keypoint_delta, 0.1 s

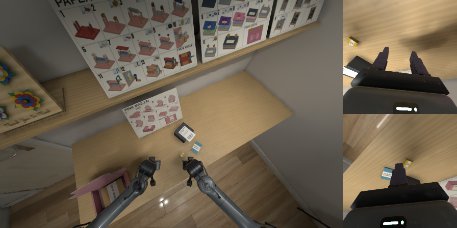R 113 829 54, 0 98 19, -100 0 1, 0. L -115 828 55, 1 98 19, -100 1 0, 58. Base. Head 0 63. Camera 946, 0 89 45, 100 0 0

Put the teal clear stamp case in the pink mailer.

R501500500504500500495500500 L500500500501500499501500500 B536468439
